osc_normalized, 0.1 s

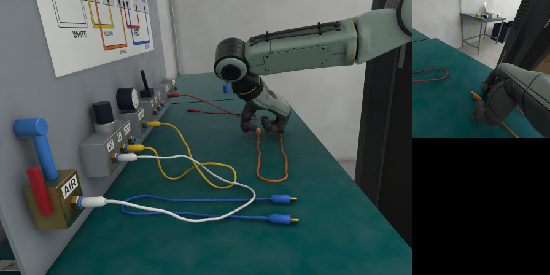R 109 -314 10, -15 -39 -91, -87 49 -7, 14, tips 22 33 128, 23 79 130, 8 52 89, -13 48 80. Base. Camera 721 157 280, -62 -71 -34, -73 68 -8

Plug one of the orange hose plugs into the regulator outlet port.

[-0.001, -0.011, -0.029, 0.000, 0.000, 0.000, 0.83, 0.002, 0.020, -0.006, 0.003, -0.016, -0.006, 0.000, 0.000, 0.000, 0.000, 0.000, 0.000, 0.000, 0.000, 0.000]
